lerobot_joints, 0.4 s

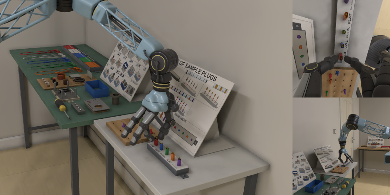R joints -36 67 -62 96 63 63 119, 751 -42 62, -6 -4 -100, -96 -26 7, 16, tips 0 -21 176, 30 113 166, 0 18 178, -30 117 164. Torso joints 529. Camera 367 -1213 676, 26 90 -36, 96 -27 3
{"j1.pos": -36.4, "j2.pos": 67.4, "j3.pos": -61.7, "j4.pos": 95.6, "j5.pos": 62.9, "j6.pos": 62.7, "j7.pos": 119.5, "grip.pos": 10, "thumb_x.pos": 0.0, "thumb_y.pos": -21.0, "thumb_z.pos": 175.8, "index_x.pos": 30.3, "index_y.pos": 113.4, "index_z.pos": 165.6, "middle_x.pos": 0.0, "middle_y.pos": 18.1, "middle_z.pos": 178.5, "ring_x.pos": -30.3, "ring_y.pos": 117.0, "ring_z.pos": 163.6, "t1.pos": 528.5}

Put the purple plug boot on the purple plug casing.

{"j1.pos": -43.1, "j2.pos": 65.2, "j3.pos": -63.8, "j4.pos": 99.8, "j5.pos": 62.8, "j6.pos": 63.5, "j7.pos": 125.7, "grip.pos": 10, "thumb_x.pos": 0.0, "thumb_y.pos": -20.7, "thumb_z.pos": 175.7, "index_x.pos": 30.3, "index_y.pos": 124.1, "index_z.pos": 156.6, "middle_x.pos": 0.0, "middle_y.pos": 18.3, "middle_z.pos": 178.4, "ring_x.pos": -30.3, "ring_y.pos": 124.0, "ring_z.pos": 157.5, "t1.pos": 528.5}
